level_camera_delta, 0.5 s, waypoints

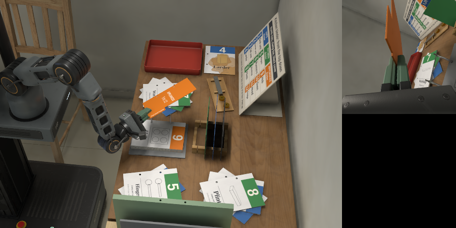R -88 1286 1231, 74 -19 64, 45 84 -28, 1. Base. Camera 1464, 0 73 69, 100 0 0

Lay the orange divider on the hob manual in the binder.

R446550501540541541499
